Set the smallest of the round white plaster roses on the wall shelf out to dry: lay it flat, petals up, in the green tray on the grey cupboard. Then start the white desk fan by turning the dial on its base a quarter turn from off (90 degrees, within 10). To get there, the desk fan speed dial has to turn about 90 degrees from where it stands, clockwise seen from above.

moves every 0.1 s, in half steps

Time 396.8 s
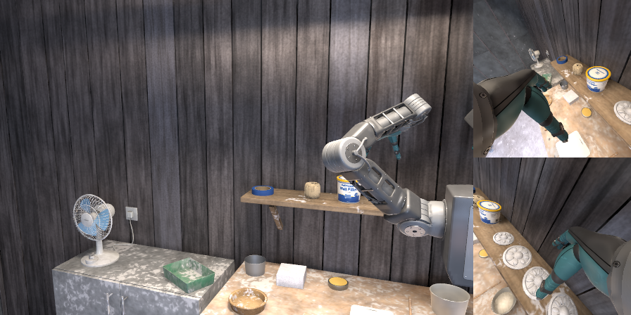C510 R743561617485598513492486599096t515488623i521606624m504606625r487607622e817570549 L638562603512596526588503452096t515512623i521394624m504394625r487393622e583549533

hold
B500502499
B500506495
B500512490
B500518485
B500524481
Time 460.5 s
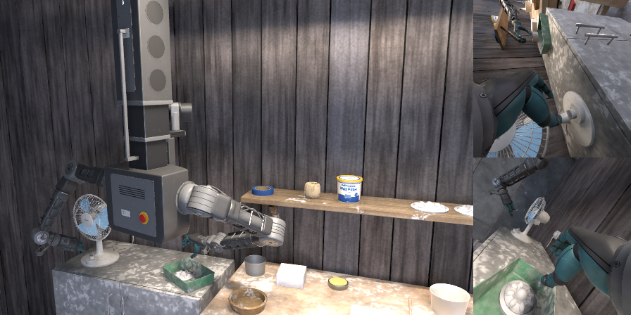C510 R438700704452579538439438550056t515511624i521582625m504582625r487582622e537642618 L290706722507562578400500508028t515483624i515423626m506457574r490460566e303598710

hold
hold
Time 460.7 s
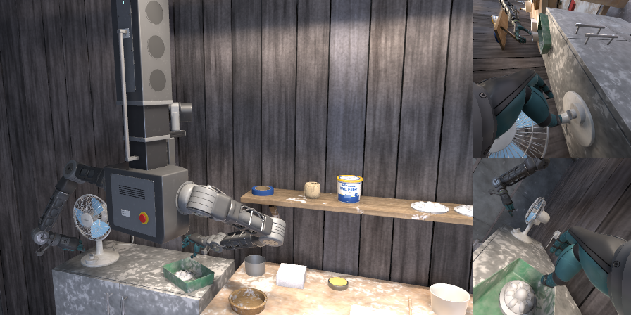C510 R438700704452579538439438550056t515511624i521582625m504582625r487582622e537642618 L290706722507562578400500508028t515483624i515423626m506457574r490460566e303598710

done
